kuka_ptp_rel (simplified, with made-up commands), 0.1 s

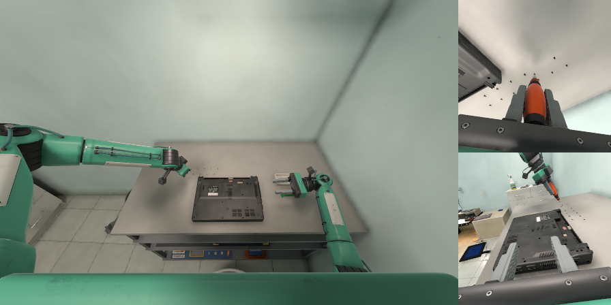R joints 10 18 6 79 -81 99 -90, 525 -227 119, 0 99 -12, 100 0 0, 50. L joints 90 41 -125 102 50 -49 44, 631 241 113, 44 1 -90, 57 77 28, 26. Torso joints 766. Base. Head 0 46. Camera 136 1 758, 69 0 -72, 0 -100 0

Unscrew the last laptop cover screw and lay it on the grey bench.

R: PTP_REL {A1 -0.03, A2 0.04, A3 0.07, A4 0.42, A5 0.10, A6 0.00, A7 0.41}
L: PTP_REL {A1 0.00, A2 0.48, A3 -0.84, A4 -0.17, A5 -1.73, A6 1.38, A7 -2.92}
L: GRIP(0.0)
SET_torso({t1 -2.7})
